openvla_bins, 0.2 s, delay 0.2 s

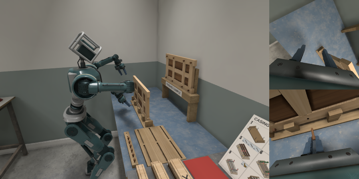R -56 152 1489, 62 68 39, 19 35 -92, 11. L -124 -177 1728, 40 79 47, 79 -4 -61, 59. Base. Camera 692, -3 -94 -33

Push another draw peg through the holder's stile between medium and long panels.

133 130 130 128 128 126 1 128 128 128 128 128 128 136 128 128 128
